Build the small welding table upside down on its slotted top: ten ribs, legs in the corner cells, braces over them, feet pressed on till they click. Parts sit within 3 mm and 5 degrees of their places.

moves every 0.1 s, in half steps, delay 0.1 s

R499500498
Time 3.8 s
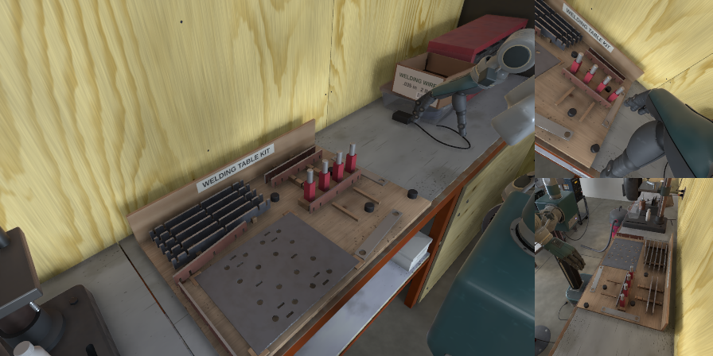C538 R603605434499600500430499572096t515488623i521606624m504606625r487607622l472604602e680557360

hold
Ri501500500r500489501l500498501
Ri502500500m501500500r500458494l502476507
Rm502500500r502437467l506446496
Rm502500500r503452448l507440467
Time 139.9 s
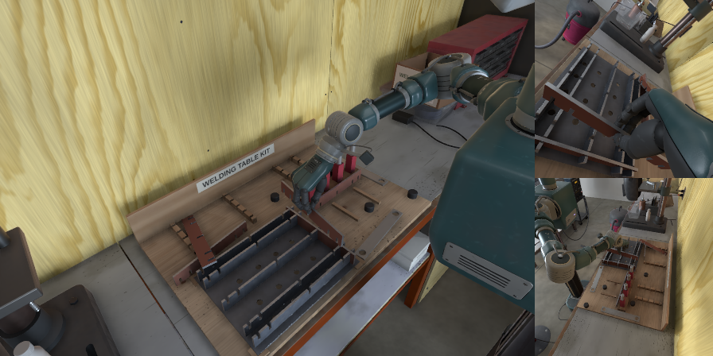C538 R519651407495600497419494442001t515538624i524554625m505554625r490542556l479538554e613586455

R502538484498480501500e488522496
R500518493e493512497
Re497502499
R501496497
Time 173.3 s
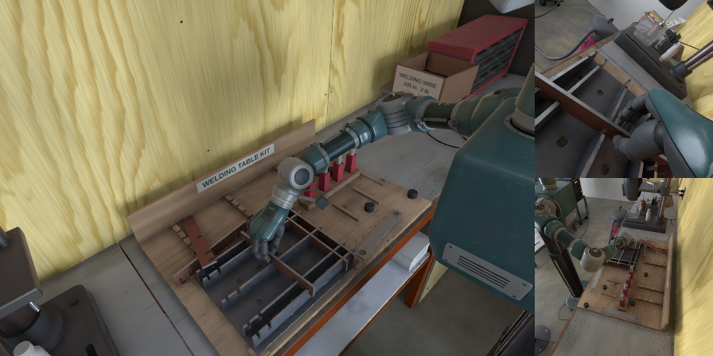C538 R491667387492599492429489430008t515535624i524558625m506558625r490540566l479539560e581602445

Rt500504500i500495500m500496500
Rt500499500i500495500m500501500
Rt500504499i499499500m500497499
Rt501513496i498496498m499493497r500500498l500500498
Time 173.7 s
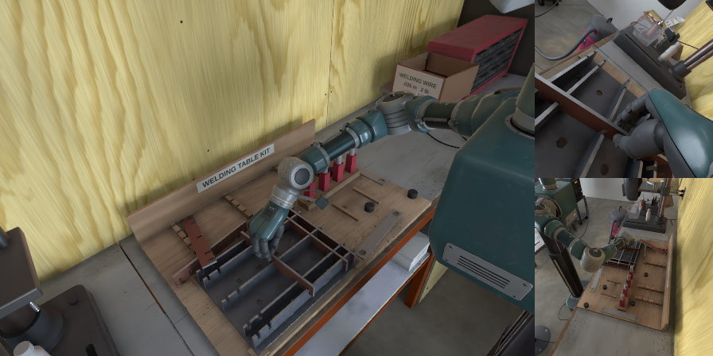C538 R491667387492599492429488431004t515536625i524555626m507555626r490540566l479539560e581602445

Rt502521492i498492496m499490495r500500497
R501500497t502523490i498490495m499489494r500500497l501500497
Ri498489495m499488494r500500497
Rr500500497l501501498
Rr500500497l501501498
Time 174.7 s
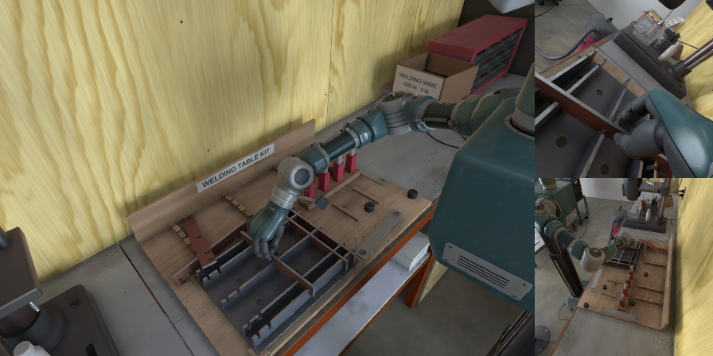C538 R491667388492599492429488431000t516539624i524554625m507554625r490541557l479540553e581602445

R503498498502502499500
R504496499502506499500r500501499l500501499
R507496503500508500500
R509498503500508500500
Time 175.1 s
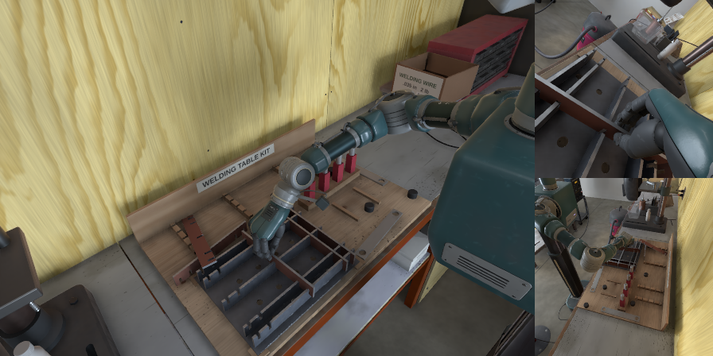C538 R491667388492599493427489432000t516539624i524554625m507554625r490541556l478541551e582602445

R507500503500506500500r499502499
R502502499
R499504498
R501508497
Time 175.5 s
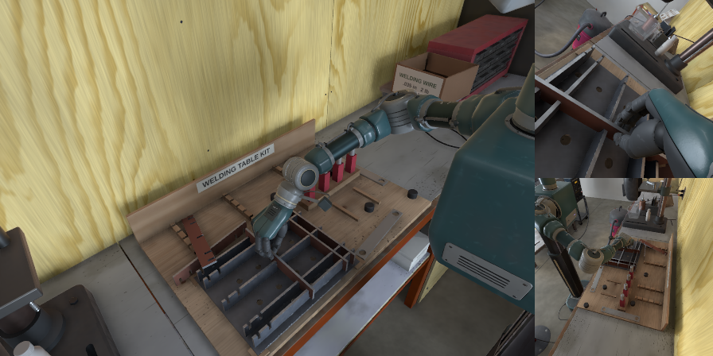C538 R493668389491599493425489435000t516539624i524554625m507554625r490543556l478541551e584602446

R501512497
R499516496
R499514498
R501510497
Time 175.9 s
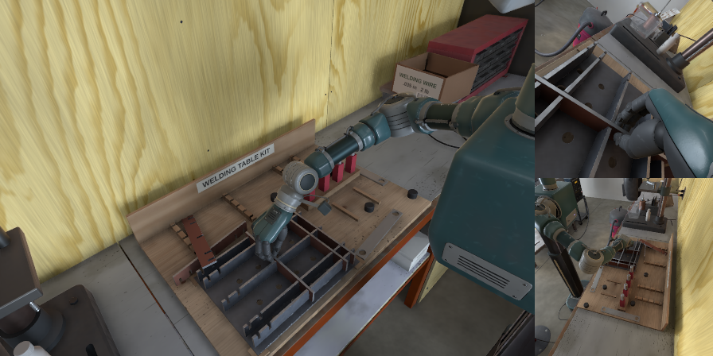C538 R492672389491599493425489435000t516539624i524554625m507554625r490543556l478541551e583604445

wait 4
R502502496
hold
hold
Rt501511496i498495498m499494497
R502500496t500499500i500499500m500499500
Ri500501500m500501500
R501500497t500499500i500502500m500502500
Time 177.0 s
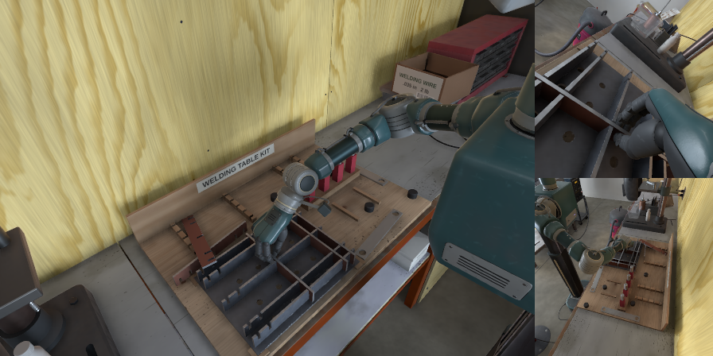C538 R492672389491599493425489435003t515537624i524555625m507555626r490543556l478541551e584604445

Rt500499500i500502500m500502500
Rt500498500i500503500m500503500
Rt500497500
Rt500498500i500502500m500503500r500499502l500499502
R498498497r500498506l501497503
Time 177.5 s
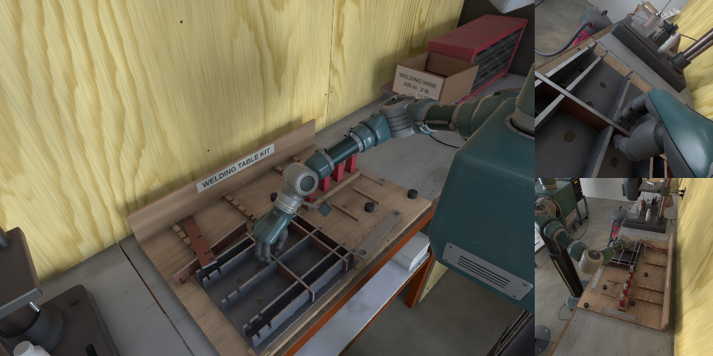C538 R493672389492599493425489435009t515534624i524559625m507559626r490543556l478541551e583604445

R498496497i500501500m499501500r500499504l501498505
Rr501497504
Rr500498504
Rl500500502
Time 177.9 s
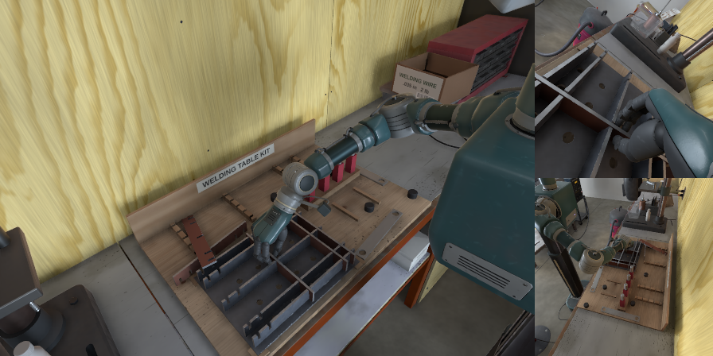C538 R492672389492599493425489435011t515534624i524560625m506560626r490540562l479539556e583604445

Rr500500502
R501490497r500500502l500500502
R501472497e498478508
R499448498r500501501l501500502
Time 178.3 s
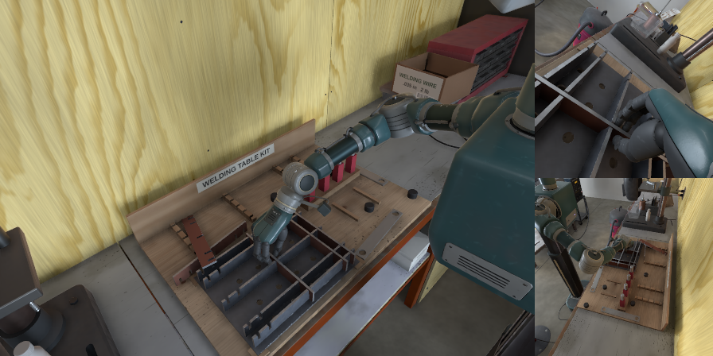C538 R492671389492599493425489435011t515534624i524560625m506560626r490539565l478539558e583604445

R499430498r500501501
R501436497
R501462497
R501486497
